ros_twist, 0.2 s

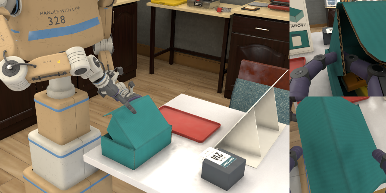R 391 1 204, 16 60 -78, 96 -29 -2, 107, tips 0 -62 146, 0 61 147. L 394 150 123, 98 -22 -4, -22 -98 0, 0, tips 0 7 145, 0 -6 145. Base. Camera 1237 -926 816, -57 71 -42, 77 63 2

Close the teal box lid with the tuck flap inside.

right_twist: {linear: {x: 0.015, y: 0.036, z: -0.036}, angular: {x: -0.14, y: 0.16, z: 0.22}}
right_gripper: {position: 0.106}
right_thumb: {thumb_x: 0.000, thumb_y: 0.000, thumb_z: 0.000}
right_index: {index_x: 0.000, index_y: 0.000, index_z: 0.000}
left_twist: {linear: {x: 0.000, y: 0.000, z: 0.000}, angular: {x: 0.00, y: 0.00, z: 0.00}}
left_gripper: {position: 0.000}
left_thumb: {thumb_x: 0.000, thumb_y: 0.000, thumb_z: 0.000}
left_index: {index_x: 0.000, index_y: 0.000, index_z: 0.000}
cmd_vel: {linear: {x: 0.000, y: 0.000}, angular: {z: 0.00}}
